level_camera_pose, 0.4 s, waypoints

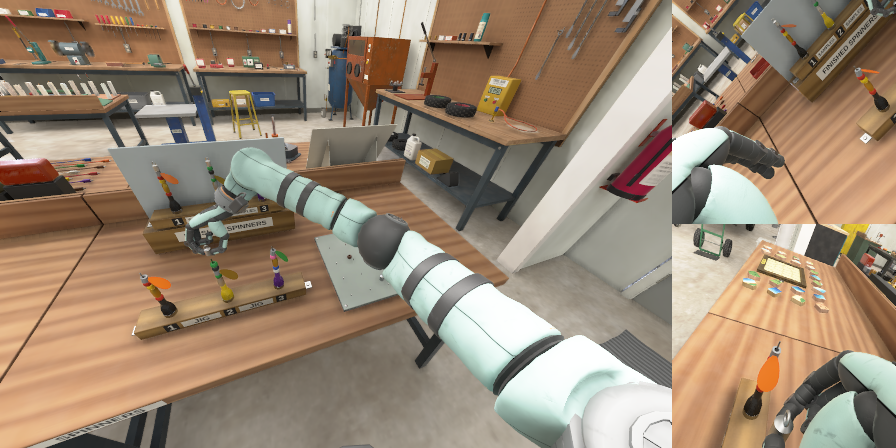R -251 363 323, 0 91 -41, -100 0 0, 3, tips 15 26 91, 15 47 92, 6 37 56. L -457 232 -2, 0 100 0, 34 0 -94, 81, tips 13 10 103, 18 -89 104, 3 -90 105. Base. Head -20 32. Camera 550, 3 63 77, 100 -5 0
R437591331500591459400500500003t500500500i500500500m500500500 L386558249500600500534500406081t500500500i500500500m500500500 B500500500 E500500

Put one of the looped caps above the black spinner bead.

R437594331501591459400500498000t500503499i500497498m500501499
